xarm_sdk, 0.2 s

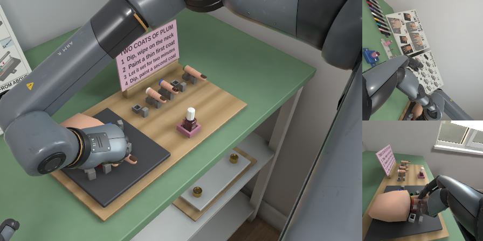R 494 -145 85, 35 -31 -88, -61 -79 4, 2, tips 17 34 123, 25 60 125, 6 45 63, -14 43 56. L 441 168 267, 48 -86 15, -86 -43 28, 96, tips 17 13 122, 29 -106 123, 6 -107 125, -18 -107 121. Base. Camera 133 280 702, 31 -65 -69, -87 -49 8
right.set_servo_cartesian([494.2, -145.1, 85.0, 177.3, -27.8, -36.4])
right.set_gripper_position(19)
right.move_thumb(16.7, 33.6, 123.1)
right.move_index(24.6, 59.6, 124.5)
right.move_middle(5.6, 45.0, 63.3)
right.move_ring(-13.6, 43.2, 56.2)
left.set_servo_cartesian([441.4, 168.3, 266.7, 62.2, -71.7, 55.7])
left.set_gripper_position(850)
left.move_thumb(16.8, 12.6, 122.0)
left.move_index(29.1, -106.0, 123.5)
left.move_middle(5.6, -106.9, 124.6)
left.move_ring(-18.0, -107.0, 121.0)
base.move(0.0, 0.0, 0.0)

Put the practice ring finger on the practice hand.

right.set_servo_cartesian([494.9, -149.3, 80.6, 177.1, -26.2, -36.9])
right.set_gripper_position(0)
right.move_thumb(20.6, 48.0, 118.2)
right.move_index(23.6, 44.8, 118.7)
right.move_middle(5.6, 45.1, 63.3)
right.move_ring(-13.5, 43.3, 56.1)
left.set_servo_cartesian([441.3, 168.1, 266.8, 62.2, -71.7, 55.7])
